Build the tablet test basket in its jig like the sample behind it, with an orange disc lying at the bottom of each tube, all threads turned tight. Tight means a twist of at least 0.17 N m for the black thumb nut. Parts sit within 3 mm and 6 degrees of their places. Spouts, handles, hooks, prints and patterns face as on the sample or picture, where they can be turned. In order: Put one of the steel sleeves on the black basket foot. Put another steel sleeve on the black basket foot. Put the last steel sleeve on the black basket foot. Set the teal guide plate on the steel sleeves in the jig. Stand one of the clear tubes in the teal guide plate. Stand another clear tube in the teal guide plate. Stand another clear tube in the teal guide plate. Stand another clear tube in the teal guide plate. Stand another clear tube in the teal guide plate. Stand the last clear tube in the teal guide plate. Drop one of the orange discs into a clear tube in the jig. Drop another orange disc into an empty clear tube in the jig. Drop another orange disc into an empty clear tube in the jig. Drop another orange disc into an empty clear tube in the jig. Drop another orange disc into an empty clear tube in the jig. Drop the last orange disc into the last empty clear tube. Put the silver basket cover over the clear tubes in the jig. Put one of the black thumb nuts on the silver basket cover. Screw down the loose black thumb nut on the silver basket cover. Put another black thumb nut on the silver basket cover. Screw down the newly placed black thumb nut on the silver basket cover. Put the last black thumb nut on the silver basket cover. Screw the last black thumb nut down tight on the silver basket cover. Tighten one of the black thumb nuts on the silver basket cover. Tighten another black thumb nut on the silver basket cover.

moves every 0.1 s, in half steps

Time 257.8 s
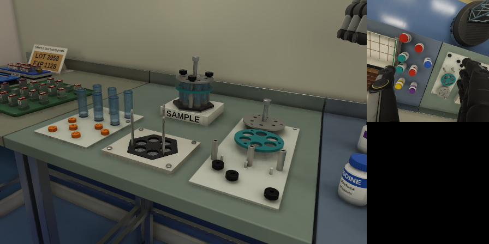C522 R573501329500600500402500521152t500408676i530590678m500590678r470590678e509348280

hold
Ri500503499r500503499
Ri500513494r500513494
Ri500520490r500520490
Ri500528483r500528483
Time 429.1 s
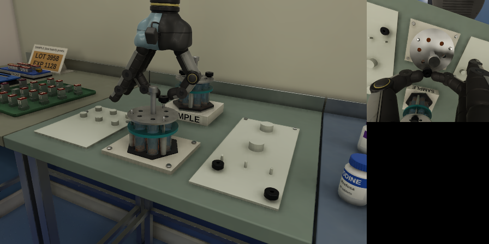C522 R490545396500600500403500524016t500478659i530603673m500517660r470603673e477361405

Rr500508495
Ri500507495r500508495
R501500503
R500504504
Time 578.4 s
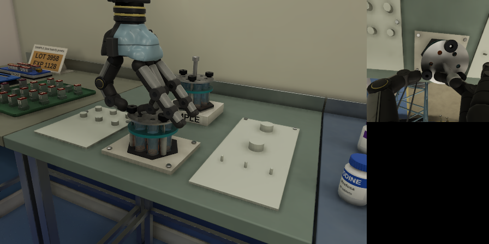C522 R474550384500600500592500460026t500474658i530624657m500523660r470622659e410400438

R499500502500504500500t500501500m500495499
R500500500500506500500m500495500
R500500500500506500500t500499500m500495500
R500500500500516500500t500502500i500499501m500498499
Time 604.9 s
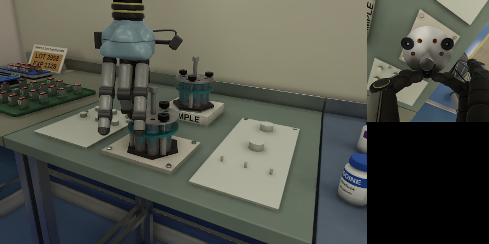C522 R473549385501600500494500400016t500478657i530600675m500517659r470607671e436381432

R499514502499578502500
R501514503499578502500
R501514503499580502500
R501514503500566500500
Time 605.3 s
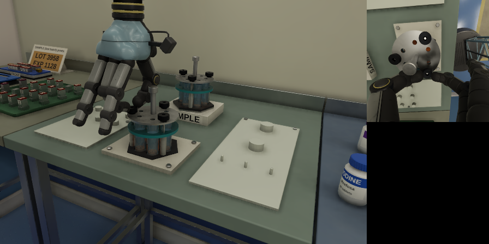C522 R473549385500600500441500419016t500478657i530600675m500517659r470607671e452373424

R501514503500540500500
R501514503499520502500
hold
hold
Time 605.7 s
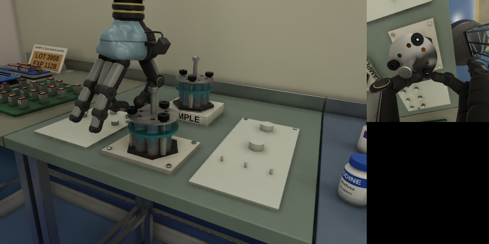C522 R473549385500600500431500428016t500478657i530600675m500517659r470607671e458371421

R502506501500498500500t500510496m500484493
R502500501500496500500t500503499m500495498r500501500
R502500501500496500500t500499500m500500499
R502500501500488500500m500501499
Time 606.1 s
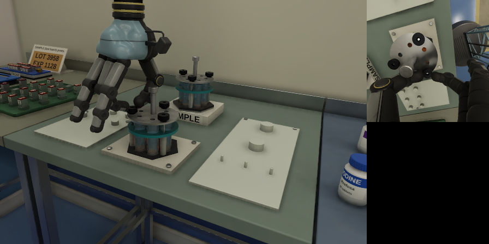C522 R473548385500600500433500425016t500478658i530600675m500518659r470606671e457371421

R500500500500452500500t500498500m500501500r500500501
R500500500500412500500t500498500m500501500
R497500501500392500500t500496500i500505497m500504500r500503498
R500500500500396500500i500514491m500505501r500509493
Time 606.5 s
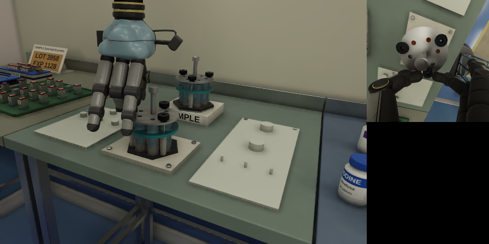C522 R473548385500600500492500400021t500476658i530602673m500520659r470608671e442377429

R501500498500434500500i500515491r500511492
Ri500515490r500509493
Ri500512491
Ri500508493m500501500r500509492
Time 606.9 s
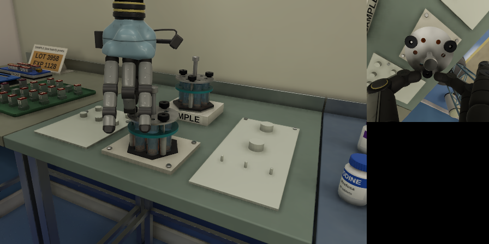C522 R474548385500600500511500401026t500474658i530620661m500523660r470616664e433382433

R500500500t500503500i500506494m500498500r500509492
Rt500506500m500495500r500507494
Rt500505500i500504496
Rt500504500m500495500
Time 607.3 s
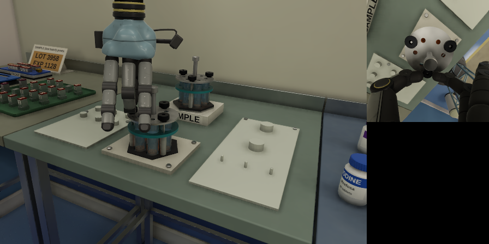C522 R474548385500600500511500401018t500478658i530620661m500519660r470625657e434382433

Rt500499500m500495500
Rt500498500m500495500
Rt500501499i500504496m500496498r500499501
Rt500507496i500501499m500489493r500493506
Rt500512494i500497502m500482489
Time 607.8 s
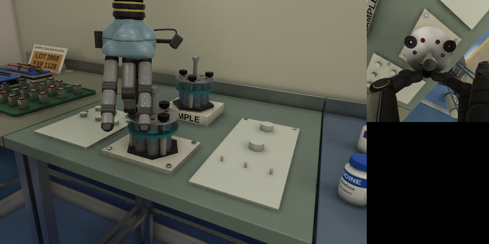C522 R474548385500600500510500401016t500478658i530619662m500517660r470623658e434382433

Rt500512494i500495504m500480488r500492506
Rt500513493i500495504m500478487r500492506
Ri500497502r500492506
Ri500497502r500492505
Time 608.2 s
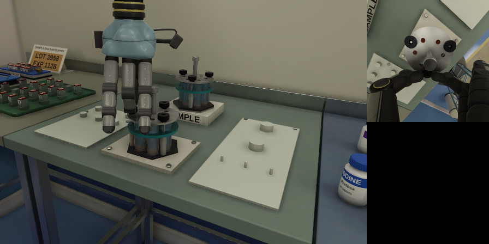C522 R474548385500600500510500401016t500478658i530611668m500517661r470613666e434382433

Rt500513493r500492505
Ri500497502r500492505
R500502500i500497502r500492505
R500506500r500492505
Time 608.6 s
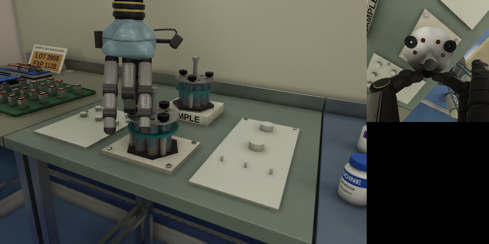C522 R474548385500600500510500401016t500478658i530608670m500517661r470605671e434382433

R500510500
R500514500500508500500
R500516500500522500500
R499516502500546500500
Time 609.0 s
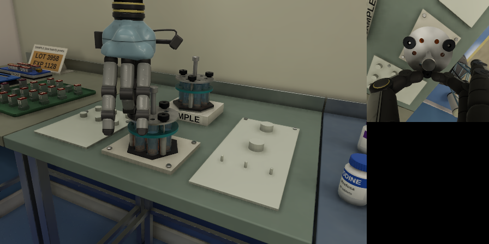C522 R473548385500600500504500400016t500478657i530607671m500518660r470598675e436381432

R499516502500568500500
R499516502499578502500
R499514502499574502500
R499514502500554500500
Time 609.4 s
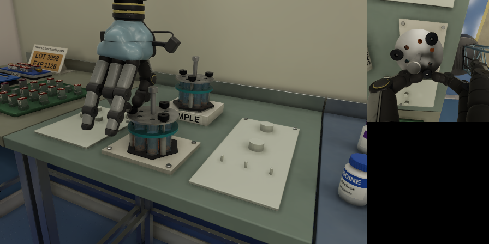C522 R473549385500600500460500408017t500478657i530606671m500518659r470598675e450374425

R499514502500532500500
R498512504500516500500
hold
hold
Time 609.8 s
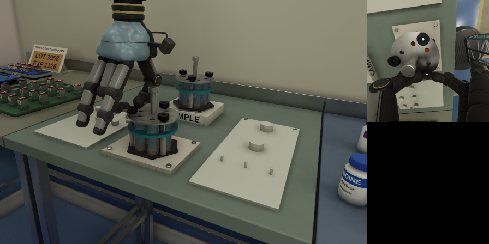C522 R474549385501600500442501418016t500478657i530606671m500517659r470598675e453373424

R499504502499500502500t500511496m500484493
R499496502499498502500t500504499m500494498
R501496503500496500500t500500499m500500499
R499498502500490500500t500499499m500500499
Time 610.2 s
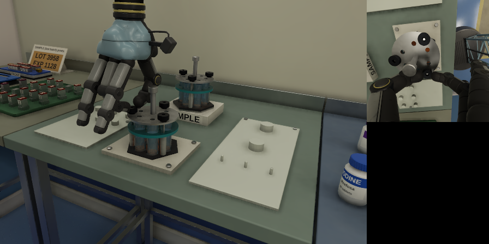C522 R474549385500600500444500417016t500478658i530606671m500518660r470598675e454372423

R499498502500460500500t500498499m500501499
R500500500500426500500t500497500m500501500
R500500500500410500500t500496500m500503500
R498500499500414500500i500503498m500504500r500505497
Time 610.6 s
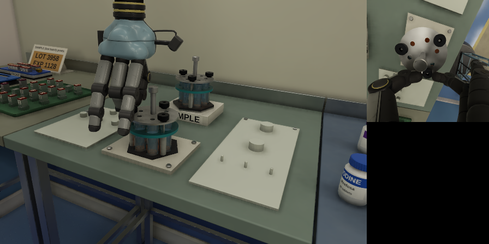C522 R473548385500600500487500401020t500476657i530606671m500519659r470598675e441377430

R501500498500446500500i500510493m500504500r500515491
Rt500499501i500514490m500503501r500520487
R503500499501498498500i500512490r500518487
R500500500i500509493r500512490
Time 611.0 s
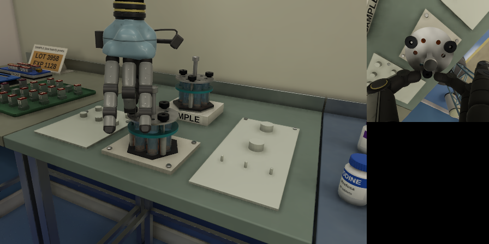C522 R474548385500600500511500401026t500474657i530617664m500523660r470614666e434381433

Ri500505496m500501500r500507494
Ri500505496r500505496
Ri500505496
Rt500504500m500496500
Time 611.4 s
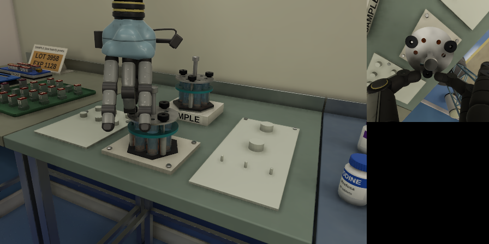C522 R473548385500600500511500401027t500473658i530622660m500524660r470624657e433381433

Rt500505500m500495500
Rt500505500
Rt500504500m500495500
Rt500503500m500495500
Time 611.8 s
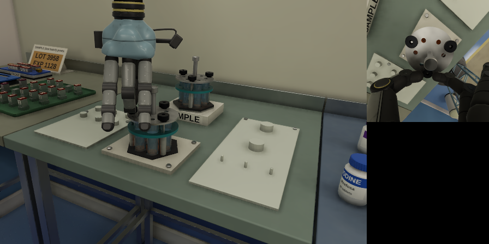C522 R473548385500600500511500401018t500478658i530624657m500519660r470625657e433382433

Rt500498500m500495500
Rt500501498i500499501m500496498r500499501
Rt500506496i500496504m500489494r500495504
Rt500511494i500493506m500482489r500493506
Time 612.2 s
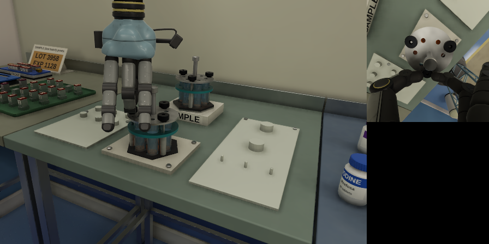C522 R474548385500600500511500401016t500478658i530624658m500517660r470623658e434382433

Rt500512493i500491507m500480488r500493506
Rt500514493i500491507m500479487r500492506
Ri500494505r500492506
Ri500497502r500492506
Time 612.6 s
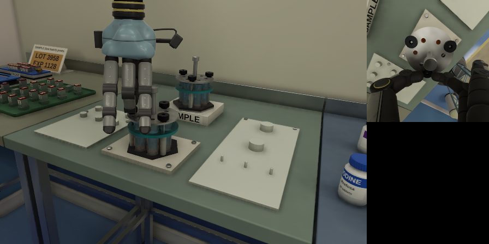C522 R474548385500600500511500401016t500478658i530610669m500518660r470613667e434381433

Rm500478487r500492505
Ri500498501r500492505
R500504500i500497502r500495503
R500508500i500496502r500494503
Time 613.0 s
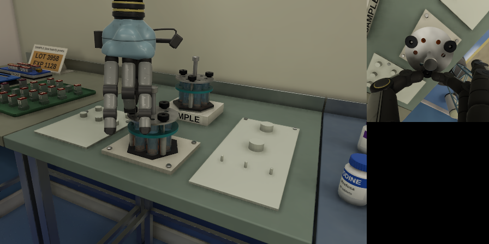C522 R474548385500600500511500401016t500479658i530607671m500518660r470605672e434382433

R500512500499506502500
R500516500499514502500
R500516500500532500500i500496502r500496502
R499516502500558500500i500495502m500478488r500496502e546486483
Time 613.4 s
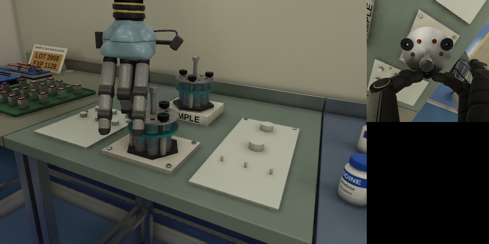C522 R474549385500600500499500400016t500478658i530603672m500518659r470600674e437380431

R497514501500574500500e566478471
R499512502500578500500i500495502r500497501e576472464
R499512502499566502500i500495502m500479489e566482467
R499512502499544502500e544492477
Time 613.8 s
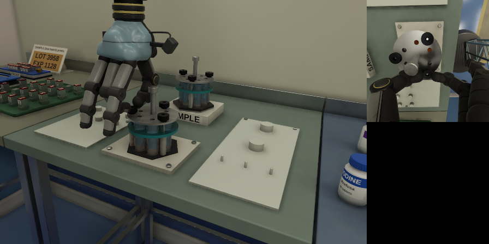C522 R474549385500600500447500415016t500478657i530596676m500518659r470595676e450374425

R499512502500522500500e528502486
R499512502500510500500e513504495
Re504508500
hold
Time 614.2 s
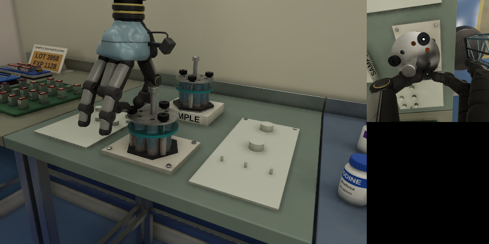C522 R474549385500600500442500418016t500478657i530595676m500518659r470595676e453373424

R499512502
R499510502t500507497m500488495
R499504502t500499500m500499500
R499500502m500500501
R499498502t500499500m500501500
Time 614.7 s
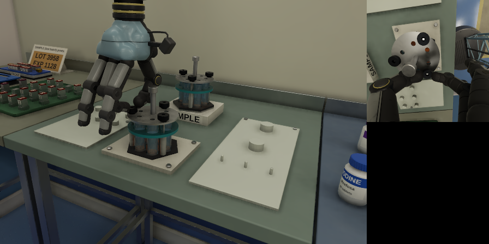C522 R474549385500600500442500419017t500478657i530595676m500518660r470595676e453372423

R499486502t500498500
R499468502m500502500
R503446499500498500500t500496500i500510495m500505500r500510495
R506422496500496500500i500517491r500519490
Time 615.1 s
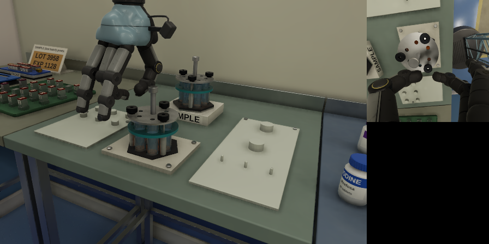C522 R474540385500600500442500418023t500475657i530599674m500521660r470600674e453365422

R515416489500488500500i500517490m500504500r500520488
R531426483499476502500i500516489r500515490
R544450477499468502500i500513490r500506495
R549478475500466500500i500510493r500506495
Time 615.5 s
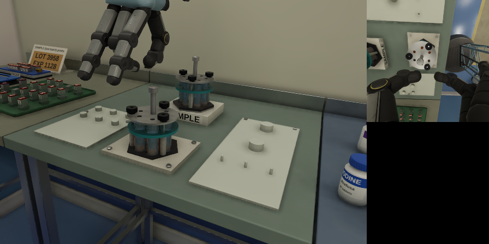C522 R481526381500600500458500409027t500474657i530619661m500524660r470617663e456349416

R548506474500466500500i500506495r500506495
R543528479500468500500i500503497r500506494
R536546481500472500500
R526556485500482500500i500505496r500502498
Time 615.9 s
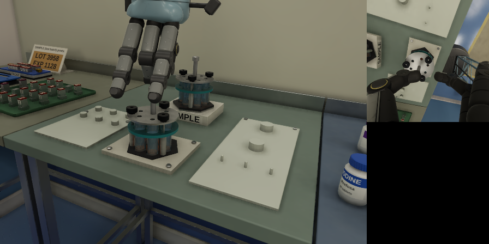C522 R490533377500600500480500402027t500473657i530619662m500524660r470620661e460357416

R516562494500490500500i500505496r500503497
R507564499r500503497
R503556499501494498500r500505496
R500542500501490498500
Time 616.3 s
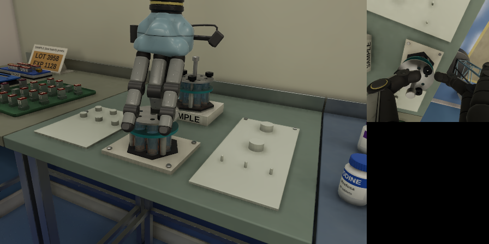C522 R491546376500600500485500401027t500473657i530624658m500524660r470621661e462372418

R499526502501482498500r500505496
R498512499500474500500r500504496
R500502500500472500500r500502498
R500500500500478500500
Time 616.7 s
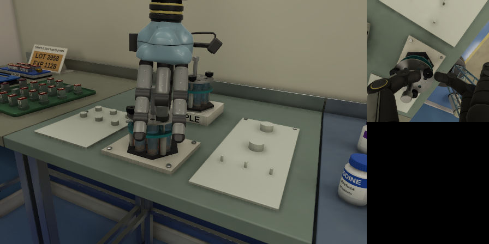C522 R491548376500600500503500400027t500473657i530624657m500524660r470625657e459378421

R501500498500486500500
hold
R500500500
hold
hold
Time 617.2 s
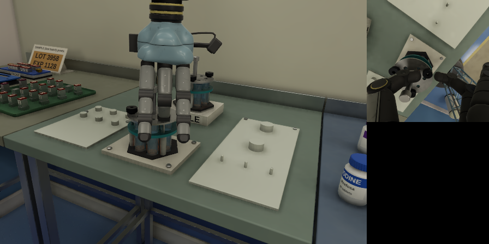C522 R491548376499600500507500400027t500473657i530624657m500524660r470625657e457379422

Rt500504500m500497500
R498500499t500505500m500495500
hold
Rt500504500m500495500
